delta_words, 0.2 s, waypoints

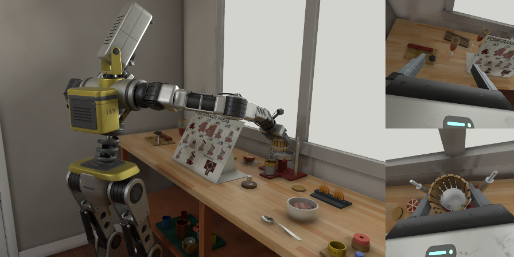R 424 381 1436, 56 65 51, 67 0 -74, 81. L -297 172 1800, 68 64 35, 46 0 -89, 110. Base. Camera 551, 0 22 98, 100 0 0

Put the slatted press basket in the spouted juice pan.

R right 3 down 5 near 1 tipright 1 close 10 L right 0 B500500500
